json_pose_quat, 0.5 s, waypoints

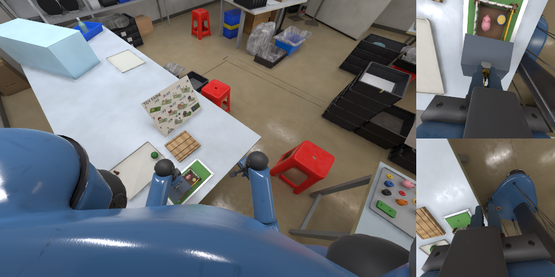R 364 -111 210, 11 4 -99, -69 -72 -11, 12. L 246 229 162, 0 0 -100, -53 -84 0, 14. Base. Camera 97 15 921, 51 12 -85, 23 -97 0
{"right": {"position": [0.364, -0.111, 0.210], "rotation": [0.039, -0.926, 0.373, -0.046], "gripper": 0.012}, "left": {"position": [0.246, 0.229, 0.162], "rotation": [0.002, -0.960, 0.278, 0.000], "gripper": 0.014}, "base": [0.000, 0.000, 0.000]}

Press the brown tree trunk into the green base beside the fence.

{"right": {"position": [0.364, -0.110, 0.210]}, "left": {"position": [0.256, 0.240, 0.191], "rotation": [0.000, -0.962, 0.274, -0.002], "gripper": 0.032}, "base": [0.000, 0.000, -0.001]}
